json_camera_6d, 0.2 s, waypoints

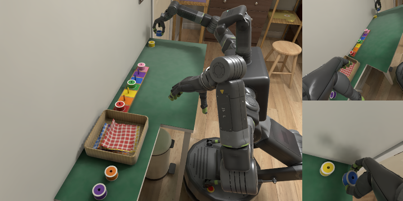R 60 -507 1618, 0 75 67, -78 -41 47, 41, tips 15 18 124, 24 74 125, 7 75 125, -10 42 57, -22 42 51. L 138 7 763, 1 74 67, 72 46 -52, 96, tips 15 12 123, 21 -106 124, 4 -106 125, -13 -107 122, -28 -104 102. Base. Camera 1598, -1 -75 -67
{"right": {"position": [0.060, -0.507, 1.618], "rotation": [-0.621, 0.524, -0.583, -0.784, -0.411, 0.465], "gripper": 0.041, "thumb": [0.015, 0.018, 0.124], "index": [0.024, 0.074, 0.125], "middle": [0.007, 0.075, 0.125], "ring": [-0.010, 0.042, 0.057], "little": [-0.022, 0.042, 0.051]}, "left": {"position": [0.138, 0.007, 0.763], "rotation": [0.697, -0.484, 0.530, 0.717, 0.460, -0.523], "gripper": 0.096, "thumb": [0.015, 0.012, 0.123], "index": [0.021, -0.106, 0.124], "middle": [0.004, -0.106, 0.125], "ring": [-0.013, -0.107, 0.122], "little": [-0.028, -0.104, 0.102]}, "base": [0.000, 0.000, 0.000]}

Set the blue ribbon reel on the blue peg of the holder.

{"right": {"position": [0.052, -0.510, 1.581], "rotation": [-0.607, 0.531, -0.591, -0.795, -0.401, 0.456], "gripper": 0.027, "thumb": [0.016, 0.030, 0.122], "index": [0.023, 0.068, 0.124], "middle": [0.006, 0.069, 0.124], "ring": [-0.011, 0.042, 0.057], "little": [-0.021, 0.042, 0.051]}, "left": {"position": [0.138, 0.007, 0.763], "rotation": [0.697, -0.484, 0.530, 0.717, 0.460, -0.523], "gripper": 0.096, "thumb": [0.015, 0.012, 0.123], "index": [0.021, -0.106, 0.124], "middle": [0.004, -0.106, 0.125], "ring": [-0.013, -0.107, 0.122], "little": [-0.028, -0.104, 0.102]}, "base": [0.000, 0.000, 0.000]}
